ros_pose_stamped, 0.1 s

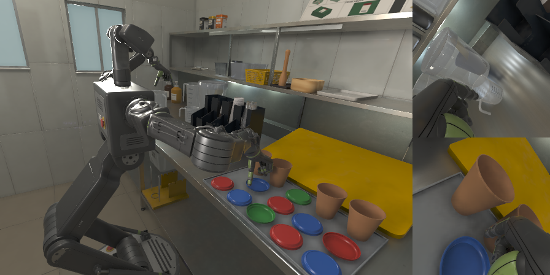R 438 -389 46, 3 -16 -99, 99 17 0, 71, tips 15 -12 123, 15 105 124, 6 43 74, -10 40 66, -21 39 59. L 399 469 307, 2 17 -98, -100 8 -1, 72, tips 15 12 123, 15 -106 124, 6 -43 74, -10 -40 66, -21 -39 60. Base. Camera -198 -904 512, 54 76 -36, 83 -55 6
right_pose: {position: {x: 0.4384, y: -0.3893, z: 0.0458}, orientation: {x: 0.642, y: 0.763, z: -0.052, w: 0.063}}
right_gripper: {position: 0.0709}
right_thumb: {thumb_x: 0.0150, thumb_y: -0.0117, thumb_z: 0.1232}
right_index: {index_x: 0.0152, index_y: 0.1050, index_z: 0.1239}
right_middle: {middle_x: 0.0062, middle_y: 0.0434, middle_z: 0.0742}
right_ring: {ring_x: -0.0099, ring_y: 0.0402, ring_z: 0.0658}
right_little: {little_x: -0.0211, little_y: 0.0392, little_z: 0.0594}
left_pose: {position: {x: 0.3988, y: 0.4690, z: 0.3073}, orientation: {x: -0.674, y: 0.733, z: 0.056, w: 0.067}}
left_gripper: {position: 0.0718}
left_thumb: {thumb_x: 0.0151, thumb_y: 0.0123, thumb_z: 0.1230}
left_index: {index_x: 0.0154, index_y: -0.1055, index_z: 0.1238}
left_middle: {middle_x: 0.0060, middle_y: -0.0434, middle_z: 0.0741}
left_ring: {ring_x: -0.0097, ring_y: -0.0400, ring_z: 0.0662}
left_little: {little_x: -0.0215, little_y: -0.0391, little_z: 0.0597}
base: {forward: 0.0000, left: 0.0000, turn_left: 0.000}

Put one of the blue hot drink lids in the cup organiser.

right_pose: {position: {x: 0.4396, y: -0.3912, z: 0.0355}, orientation: {x: 0.642, y: 0.763, z: -0.052, w: 0.063}}
right_gripper: {position: 0.0705}
right_thumb: {thumb_x: 0.0143, thumb_y: -0.0120, thumb_z: 0.1230}
right_index: {index_x: 0.0152, index_y: 0.1049, index_z: 0.1245}
right_middle: {middle_x: 0.0062, middle_y: 0.0434, middle_z: 0.0743}
right_ring: {ring_x: -0.0100, ring_y: 0.0404, ring_z: 0.0658}
right_little: {little_x: -0.0208, little_y: 0.0391, little_z: 0.0593}
left_pose: {position: {x: 0.3989, y: 0.4691, z: 0.3072}, orientation: {x: -0.674, y: 0.733, z: 0.056, w: 0.067}}
left_gripper: {position: 0.0716}
left_thumb: {thumb_x: 0.0151, thumb_y: 0.0120, thumb_z: 0.1231}
left_index: {index_x: 0.0156, index_y: -0.1057, index_z: 0.1242}
left_middle: {middle_x: 0.0060, middle_y: -0.0434, middle_z: 0.0740}
left_ring: {ring_x: -0.0098, ring_y: -0.0400, ring_z: 0.0660}
left_little: {little_x: -0.0213, little_y: -0.0391, little_z: 0.0597}
base: {forward: 0.0001, left: 0.0000, turn_left: 0.000}
